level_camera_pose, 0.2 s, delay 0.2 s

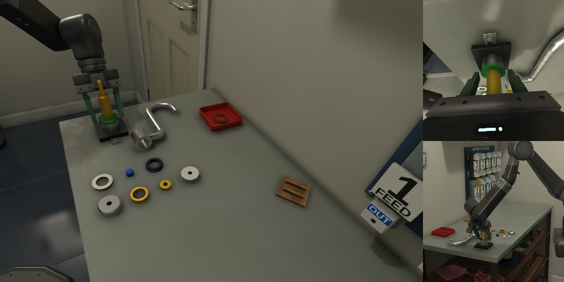R -261 424 568, 25 86 -44, 87 0 50, 61. Base. Camera 481, 5 66 75, 100 -7 0
R435606392525586456587500550061 B500500500

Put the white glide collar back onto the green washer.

R435595392
